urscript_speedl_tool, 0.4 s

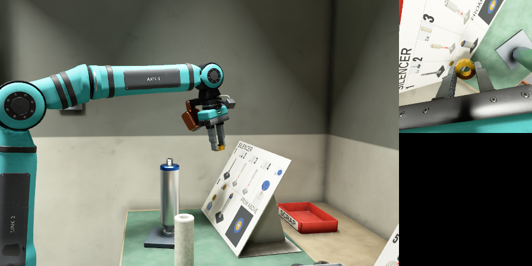R 63 172 1207, 17 98 4, -57 14 -81, 35. Camera 1268, 0 11 99, 100 -1 0

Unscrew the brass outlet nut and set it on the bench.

speedl(in_tool([-0.159, 0.074, 0.161, -0.11, -0.07, 0.16]), a=5)
rq_move(255)
